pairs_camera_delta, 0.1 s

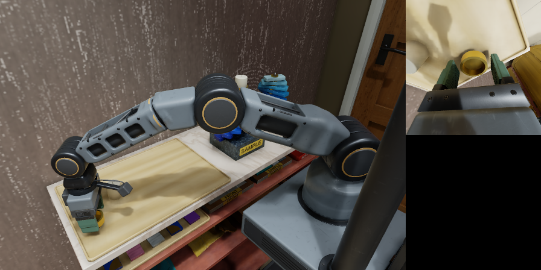R -282 208 694, 1 85 53, 15 52 -84, 65. Base. Camera 581, -1 -85 -53

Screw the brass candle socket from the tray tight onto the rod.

position x=+0 y=+6 z=+4 rotation rx=+0.0 ry=-0.1 rz=+0.1 grip=-40 | base forward=+0 left=+0 turn_left=+0.0
